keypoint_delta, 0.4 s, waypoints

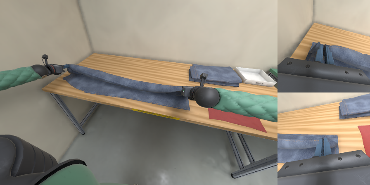R 289 412 492, 4 50 87, 100 0 -4, 4. L -581 416 774, 24 31 92, 97 0 -25, 7. Base. Head 20 42. Camera 1338, 0 67 74, 100 0 0

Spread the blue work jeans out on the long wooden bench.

R500512484505497502496496502 L494511489505500500496500502 B500500500 E502499
